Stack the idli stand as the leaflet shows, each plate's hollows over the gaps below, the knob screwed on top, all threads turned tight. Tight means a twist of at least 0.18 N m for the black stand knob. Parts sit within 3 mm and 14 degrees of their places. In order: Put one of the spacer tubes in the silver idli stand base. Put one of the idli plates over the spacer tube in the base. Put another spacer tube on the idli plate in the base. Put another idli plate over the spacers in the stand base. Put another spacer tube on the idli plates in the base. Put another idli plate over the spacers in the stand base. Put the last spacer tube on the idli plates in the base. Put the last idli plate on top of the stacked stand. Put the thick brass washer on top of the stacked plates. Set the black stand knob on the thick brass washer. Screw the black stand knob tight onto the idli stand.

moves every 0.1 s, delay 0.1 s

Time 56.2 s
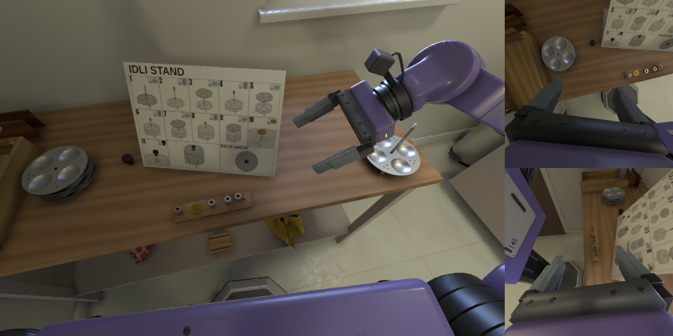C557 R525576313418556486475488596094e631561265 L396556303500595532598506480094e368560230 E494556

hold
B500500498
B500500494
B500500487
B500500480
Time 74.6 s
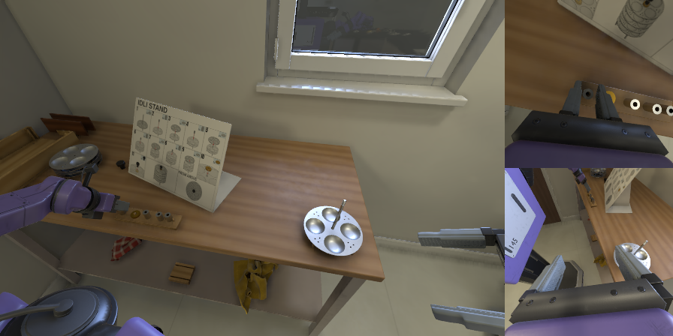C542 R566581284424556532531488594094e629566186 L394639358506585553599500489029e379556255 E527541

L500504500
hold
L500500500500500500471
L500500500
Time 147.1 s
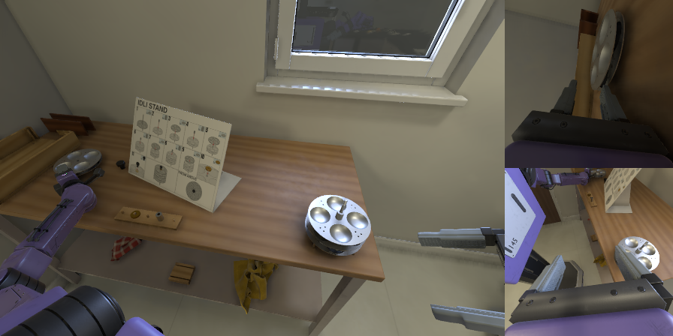C542 R566581284424556532531488594094e629566186 L324636397428510569507600494044e387609281 E527541

L495501505e499490510
L493501508e501491514
L490500510500500500478e503491517
L491499508e501491516
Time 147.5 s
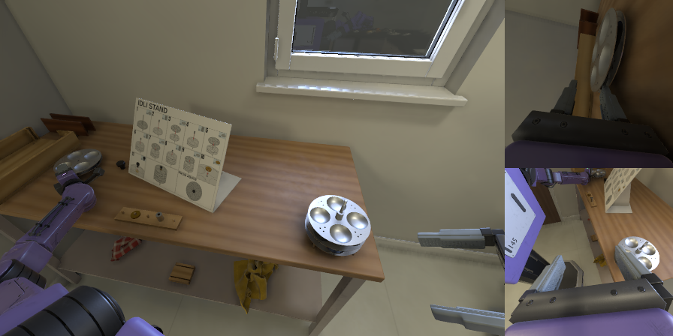C542 R566581284424556532531488594094e629566186 L323636399428510569507600494043e387607284 E527541

L493499505500500500472e500492510
hold
L499499501
hold
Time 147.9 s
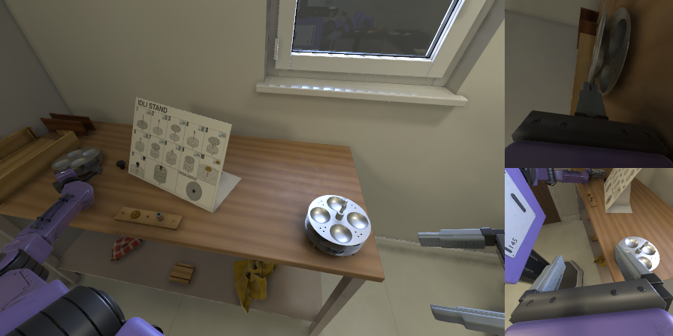C542 R566581284424556532531488594094e629566186 L321636400428510569507600494001e388604287 E527541

hold
hold
L499486500e494487498
L500472499e489479494
L503455498e485474487
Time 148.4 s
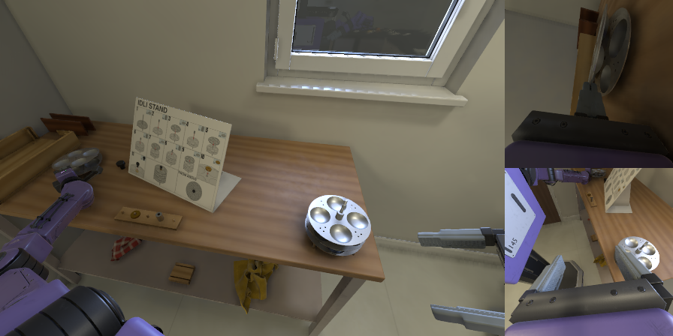C542 R566581284424556532531488594094e629566186 L320635400428510568508600493001e387603288 E527541

L508443495e485481479
L514434491e486488473
L520429487e489496469
L527429483
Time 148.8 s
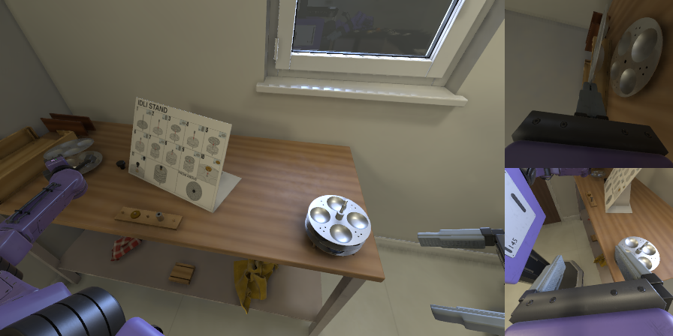C542 R566581284424556532531488594094e629566186 L322620399428510569508599493001e383597282 E527541

L534432481
L542438481
L548443482
L555449484501504501500
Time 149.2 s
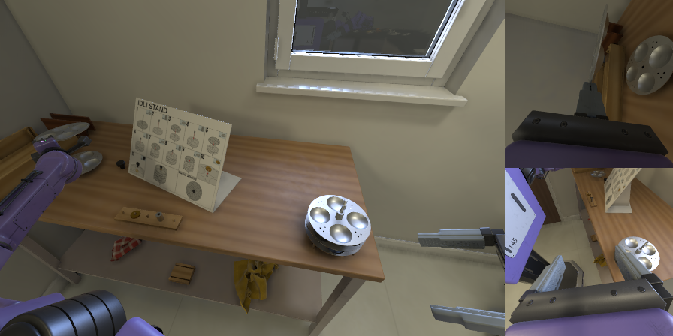C542 R566581284424556532531488594094e629566186 L332599394428510569508599493001e380596273 E527541

L561454487501509501500
L566460490501514500500
L570464493501518500500
L573469496501520500500
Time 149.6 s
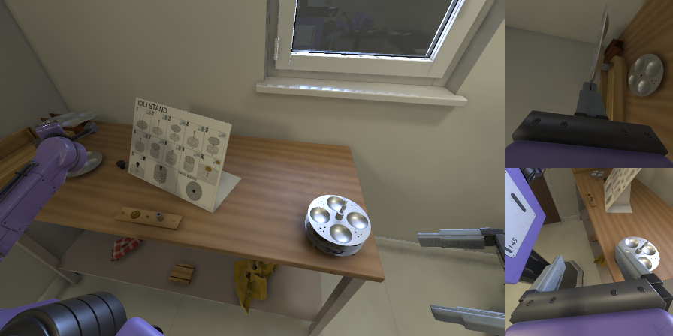C542 R566581284424556532531488594094e629566186 L351583390434510574507599493001e379596267 E527541

L576473498501521500500
L577477500501521500500
L579479502502521500500
L580482503502521500500
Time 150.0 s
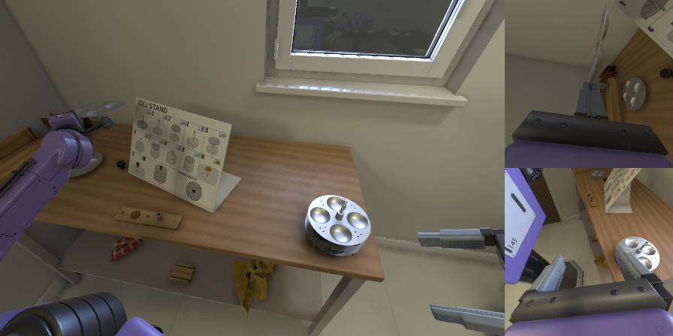C542 R566581284424556532531488594094e629566186 L375574389452510587505600492001e379595265 E527541

L580484503502521500500
L580487503501521500500
L581490504501521500500
L582492503501521500500
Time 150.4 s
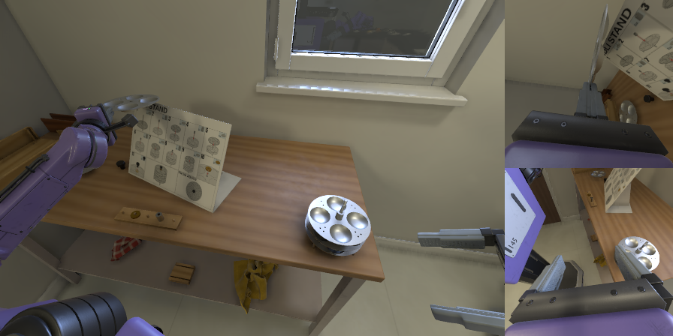C542 R566581284424556532531488594094e629566186 L400569390473509596503600492001e379594268 E527541

L582494503501521500500
L582497502501521499500
L582498501501521500500
L581500499501520499500
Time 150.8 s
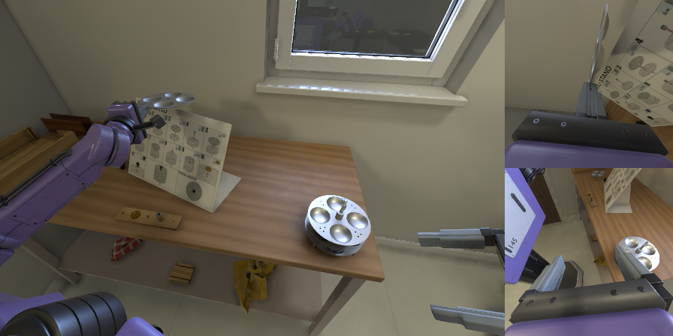C542 R566581284424556532531488594094e629566186 L427567391496508600501600492001e379590275 E527541

L581502497501520500500
L581504495501521500500
L581505493501521500500
L581507490501521500500
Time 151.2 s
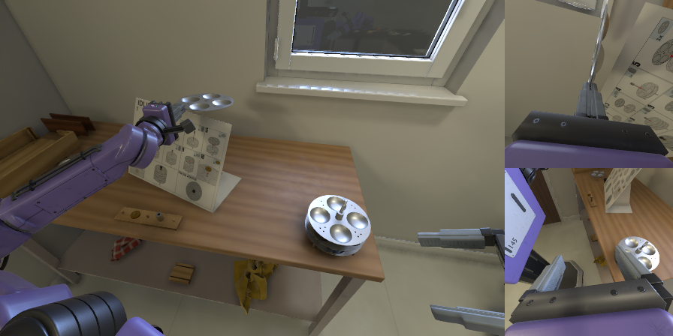C542 R566581284424556532531488594094e629566186 L453568391518507598500600493001e381585285 E527541

L580509487501521500500
L579511484501521499500
L577513480501521499500
L576515476500521500500
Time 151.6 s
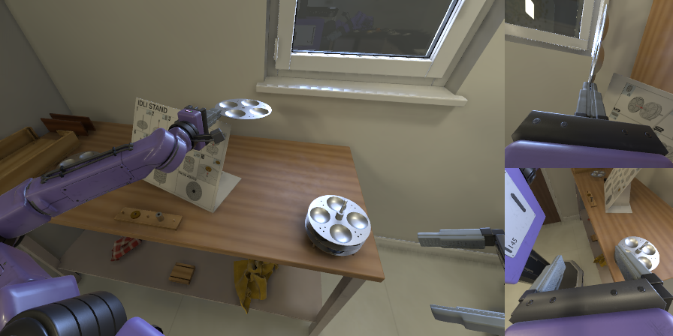C542 R566581284424556532531488594094e629566186 L479570388540506591498600494001e385578295 E527541

L574516472500521500500
L572518468501520500500
L569520463501520500500
L566522459501521500500
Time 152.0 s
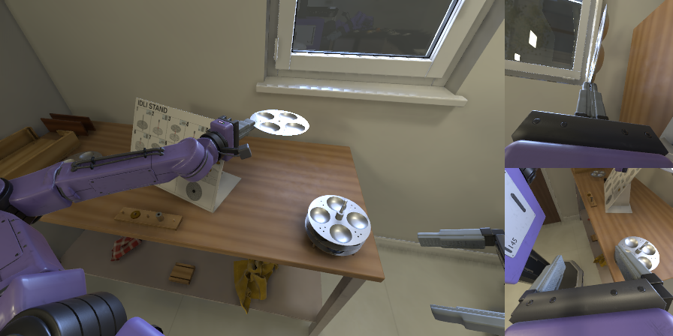C542 R566581284424556532531488594094e629566186 L503575380560506580497600495001e392572305 E527541

L562523454501521500500
L558525450500520499500
L553527447500517499500e527502524
L547529446500512499500
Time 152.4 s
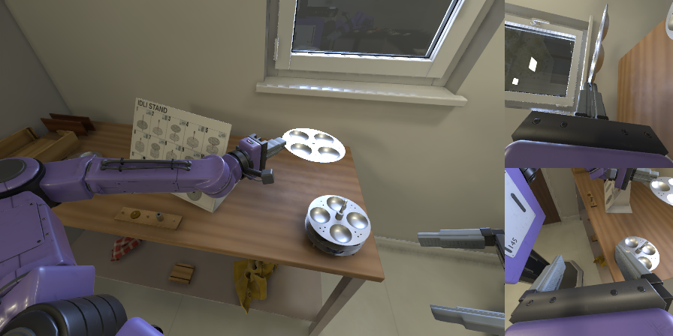C542 R566581284424556532531488594094e629566186 L523583366576506565496600497001e400568313 E527541

L540531447
L531531453
L523530460
L515529470
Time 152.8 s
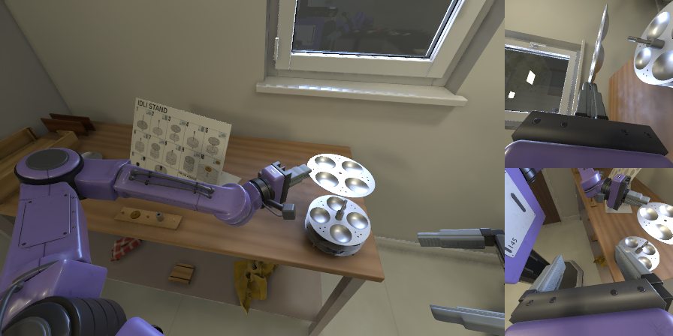C542 R566581284424556532531488594094e629566186 L537592350582505557496600497001e411569321 E527541

L509527479
L505522489
L502516495
L501509498
